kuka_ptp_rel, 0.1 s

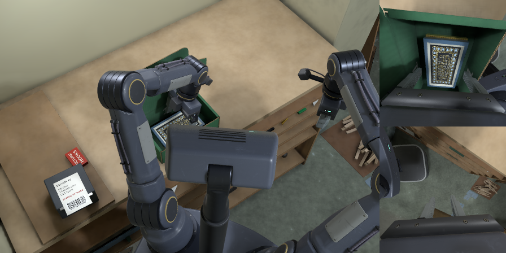R joints 5 27 41 76 -34 94 -57, 472 -138 233, 0 0 -100, 100 3 0, 38. L joints 7 23 8 102 -32 73 -13, 402 284 61, -22 14 -97, -51 -86 0, 106. Torso joints 424. Base. Camera -311 -82 1239, 50 23 -83, 41 -91 -1

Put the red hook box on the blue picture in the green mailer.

L: PTP_REL {A1 -0.19, A2 -3.02, A3 0.26, A4 0.32, A5 0.86, A6 2.45, A7 -0.81}
